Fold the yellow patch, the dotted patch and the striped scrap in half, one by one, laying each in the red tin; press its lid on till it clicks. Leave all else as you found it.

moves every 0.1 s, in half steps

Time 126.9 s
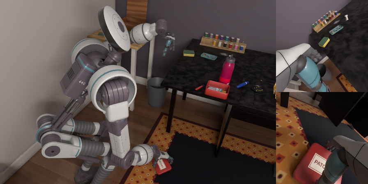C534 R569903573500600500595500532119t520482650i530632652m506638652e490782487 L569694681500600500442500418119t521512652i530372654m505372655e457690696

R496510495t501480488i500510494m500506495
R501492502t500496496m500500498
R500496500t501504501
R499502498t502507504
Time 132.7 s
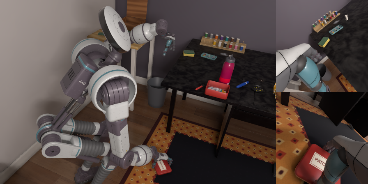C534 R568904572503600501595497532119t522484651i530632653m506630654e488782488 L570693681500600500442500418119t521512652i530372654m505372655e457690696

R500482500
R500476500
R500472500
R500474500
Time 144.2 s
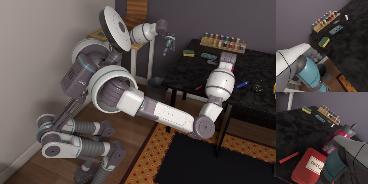C534 R645698583502600501541498591119t519477647i529633652m505632653e590706475 L570693681500600500442500418119t521512652i530372654m505372655e457690696

R494410468t499495496i501514492m500511494
R495416463t501499499i501507496m501507496
R496434467t502501500i501502499
R498452476t507501501
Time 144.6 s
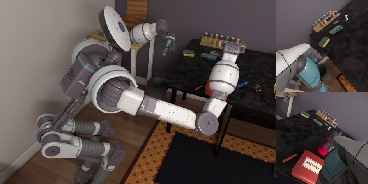C534 R643681576502600502541498591119t521474645i530641646m506641648e593698473 L569693681500600500442500419119t521512652i530372654m505372655e457690696

R500476487t504500501
R502490496t498501500
Rt497501500
hold
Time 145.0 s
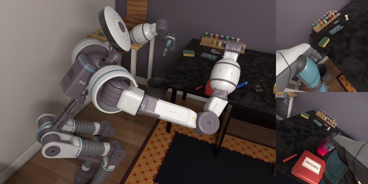C534 R643679575502600501541498591119t521475646i530641647m506641648e594696473 L570693681500600500442500418119t521512652i530372654m505372655e457690696

R500502500
hold
hold
hold
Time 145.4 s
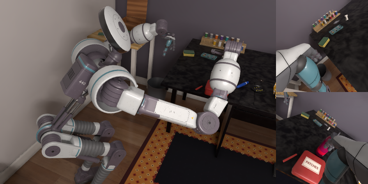C534 R643679575502600501541498591119t522475646i530641647m506641648e594696473 L570693681500600500442500418119t521512652i530372654m505372655e457690696

hold
hold
hold
hold
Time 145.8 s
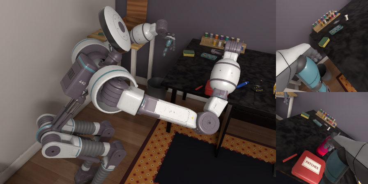C534 R643679575502600501541498591119t522475646i530641647m506641648e594696473 L570693681500600500442500418119t521512652i530372654m505372655e457690696

done
